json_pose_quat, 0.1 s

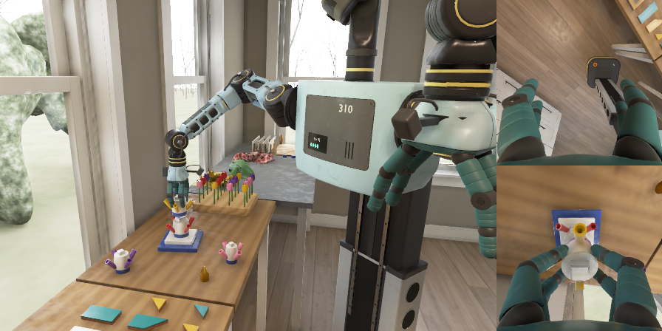R 273 -557 167, 1 0 -100, 56 83 0, 29, tips 19 -22 130, 19 23 131, -19 23 130, -19 -23 130. L 297 330 450, 0 0 -100, 0 -100 0, 112, tips 19 66 131, 19 -66 131, -19 -66 131, -19 66 131. Base. Camera 670 517 604, -52 -81 -26, -84 53 1
{"right": {"position": [0.273, -0.557, 0.167], "rotation": [0.002, 0.295, 0.955, 0.002], "gripper": 0.029, "thumb": [0.019, -0.022, 0.130], "index": [0.019, 0.023, 0.131], "middle": [-0.019, 0.023, 0.130], "ring": [-0.019, -0.023, 0.130]}, "left": {"position": [0.297, 0.330, 0.450], "rotation": [0.001, -1.000, 0.000, 0.001], "gripper": 0.112, "thumb": [0.019, 0.066, 0.131], "index": [0.019, -0.066, 0.131], "middle": [-0.019, -0.066, 0.131], "ring": [-0.019, 0.066, 0.131]}, "base": [0.000, 0.000, 0.000]}

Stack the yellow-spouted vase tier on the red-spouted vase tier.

{"right": {"position": [0.274, -0.558, 0.163], "rotation": [0.002, 0.295, 0.956, 0.000], "gripper": 0.014, "thumb": [0.018, 0.007, 0.115], "index": [0.019, -0.022, 0.102], "middle": [-0.019, -0.021, 0.101], "ring": [-0.019, 0.020, 0.102]}, "left": {"position": [0.297, 0.331, 0.449]}}
